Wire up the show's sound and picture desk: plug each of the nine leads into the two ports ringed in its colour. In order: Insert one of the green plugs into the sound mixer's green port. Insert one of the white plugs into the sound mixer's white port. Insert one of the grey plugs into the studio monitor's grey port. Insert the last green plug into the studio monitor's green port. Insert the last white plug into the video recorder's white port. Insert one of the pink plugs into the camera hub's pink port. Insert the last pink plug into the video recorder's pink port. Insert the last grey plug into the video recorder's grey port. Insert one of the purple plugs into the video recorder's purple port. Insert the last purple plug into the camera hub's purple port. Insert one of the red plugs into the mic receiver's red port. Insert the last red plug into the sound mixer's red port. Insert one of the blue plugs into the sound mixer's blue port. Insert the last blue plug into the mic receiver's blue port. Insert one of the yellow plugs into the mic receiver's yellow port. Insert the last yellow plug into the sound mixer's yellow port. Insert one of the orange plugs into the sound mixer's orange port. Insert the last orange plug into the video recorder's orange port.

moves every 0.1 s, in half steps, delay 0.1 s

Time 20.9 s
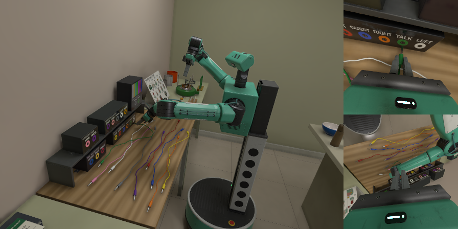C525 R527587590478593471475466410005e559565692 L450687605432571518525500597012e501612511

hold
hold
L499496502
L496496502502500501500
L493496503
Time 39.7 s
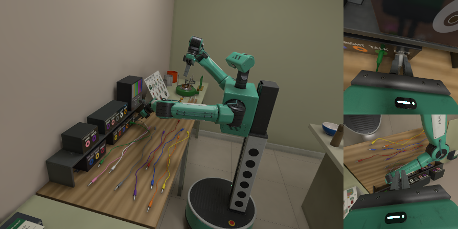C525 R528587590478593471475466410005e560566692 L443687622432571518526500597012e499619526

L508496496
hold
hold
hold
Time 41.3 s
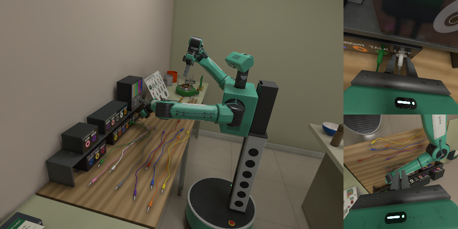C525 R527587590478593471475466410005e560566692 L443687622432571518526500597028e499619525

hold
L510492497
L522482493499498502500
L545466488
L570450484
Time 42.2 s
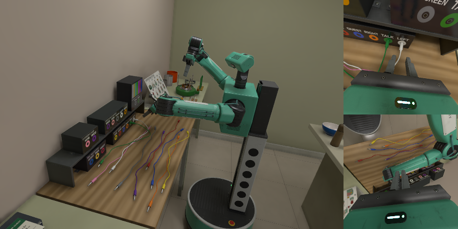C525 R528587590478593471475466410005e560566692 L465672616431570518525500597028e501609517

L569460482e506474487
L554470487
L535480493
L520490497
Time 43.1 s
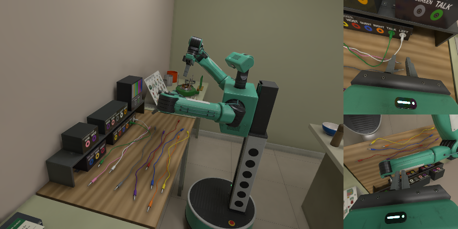C525 R527587590478593471475466410005e560566692 L477665613431571518525500597028e502604514

L505508496500518500500
L507520490500534500500
L508528486500550500500e516518426
L510532483500560500500e523516416
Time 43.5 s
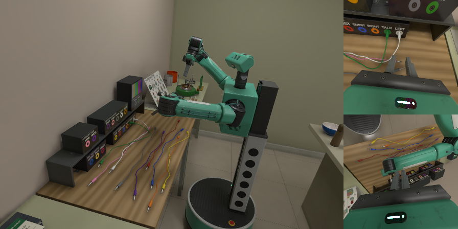C525 R527587590478593471475466410005e560566692 L478669611437571533546500589028e504607504

L513532485500564500500e526514418
L513532485500564500500e528510426
L514532483500564500500e527494441
L517532483500564500500e523474460
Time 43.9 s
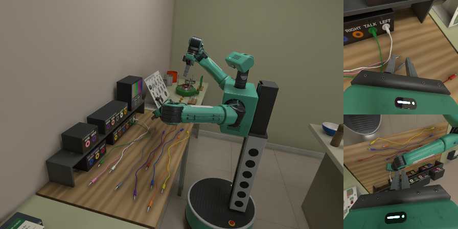C525 R527587590478593471475466410005e560566692 L481677607459571557581500559028e509608488

L519532484500562500500
L514524488500552500500
L510518490500540500500e503462510
L509514491500534500500e500512493
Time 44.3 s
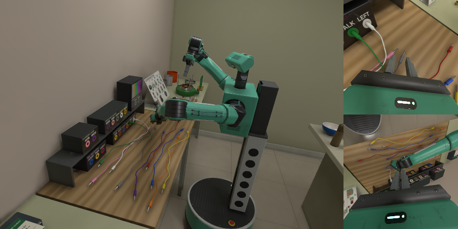C525 R527587590478593471475466410005e560566692 L483682604482571568597500525028e512599487

L510520485500528500500e501550478
L511524481500522500500
L510520485500512500500
L507512493
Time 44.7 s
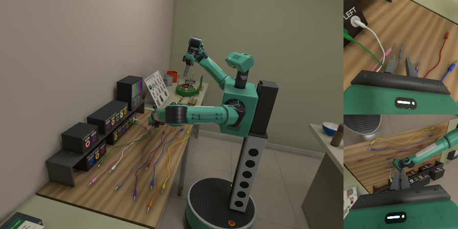C525 R527587590478593471475466410005e560566692 L484687600493571570599500510028e513608482

hold
hold
hold
hold
L501504513500502500500
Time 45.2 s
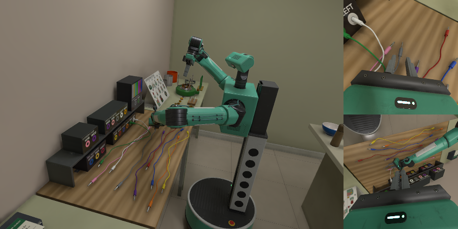C525 R527587590478593471475466410005e560566692 L484688600493571570600500510028e513608481

L499510526500506500500
L499522536500508500500
L499528536500508500500
L499528529
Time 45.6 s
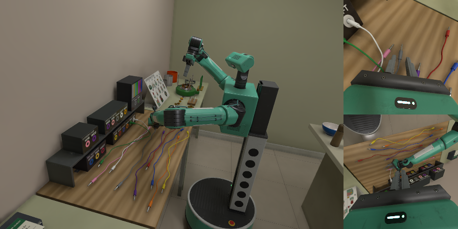C525 R527587590478593471475466410005e560566692 L484691606496571571600500505028e509613487

L502524518
L503514510
L502506504
hold
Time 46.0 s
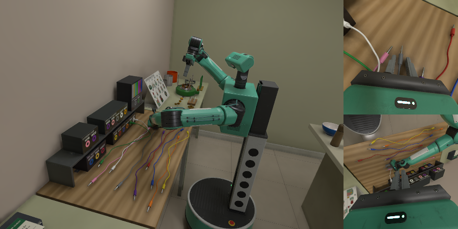C525 R527587590478593471475466410005e560566692 L483696609497571571600500504028e508615490

L500500503499500502472
hold
L503500502500500500500
hold
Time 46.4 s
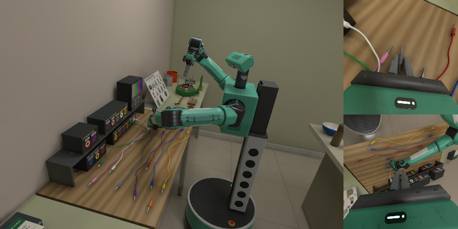C525 R527587590478593471475466410005e560566692 L483696609497571570600500504012e508615490

hold
L503500502
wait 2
L502486497
L503466490500498500500
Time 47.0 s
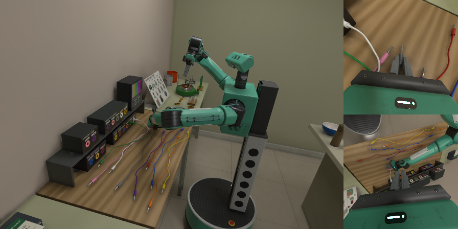C525 R527587590478593471475466410005e560566692 L483696609497571571600500504011e508615490

L501434478500484500500
L501412471500468500500e525410478
L500410476499460502500e526426477
L499426484499460502500e520472475
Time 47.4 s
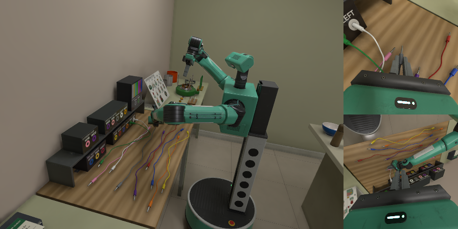C525 R527587590478593471475466410005e560566692 L483682604487571570598500519011e513601484

L496436492500458500500e512510472
L494428508501450498500e500510497
L493418527500442500500
L495424553500436500500
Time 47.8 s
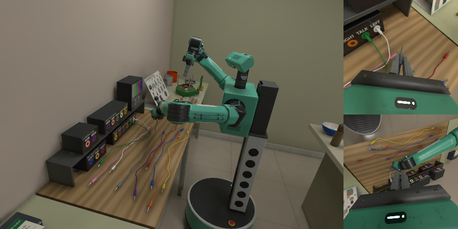C525 R527587590478593471474466410005e560566692 L481667604465571561587500550011e513600484

L492440570500434500500e455470615
L475458578500436500500e456468638
L454468573500436500500e466472642
L432482557500438500500e475488629
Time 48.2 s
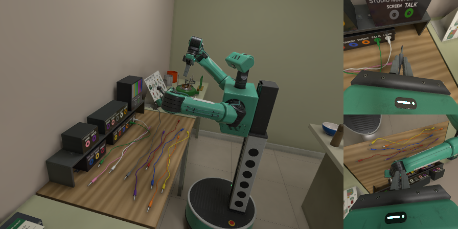C525 R527587590478593471475466410005e560566692 L477655618441571539556500583011e505594509

L418494543502444501500e482502612
L418504530502464501500e488512575
L426508521
L449506510
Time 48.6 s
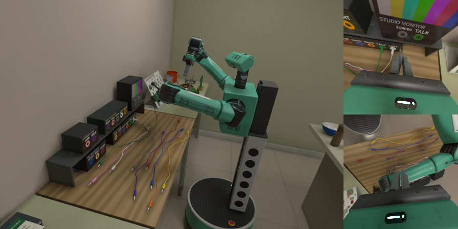C525 R527587590478593471475466410005e560566692 L460655626432571518525500597011e503595526

L473502503
L493500500
L500500500
hold
